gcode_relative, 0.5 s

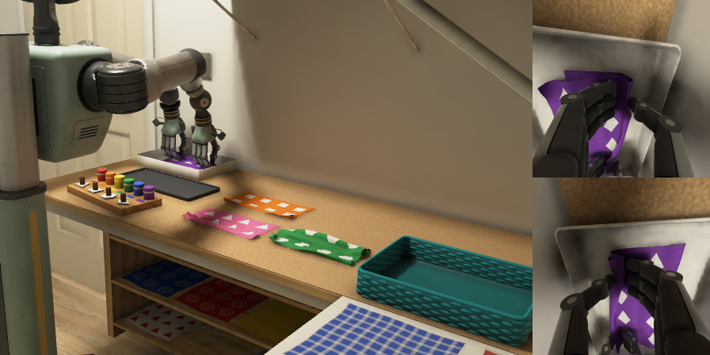R 711 -15 811, 19 -1 -98, -98 7 -19, 16, tips 0 -17 145, 23 16 146, 0 16 147, -23 16 147. L 740 151 810, 18 -2 -98, 98 -7 18, 16, tips 0 18 145, 23 -16 147, 0 -16 146, -23 -16 147. Base. Camera -979 -1276 1373, 82 50 -28, 52 -85 3

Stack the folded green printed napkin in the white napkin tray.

T1 G91 G1 X4.0 Y-0.6 Z3.0 A-0.3 B-1.7 C0.0 S15.7
T2 G91 G1 X1.6 Y-0.1 Z2.7 A-0.1 B-2.2 C0.0 S16.0
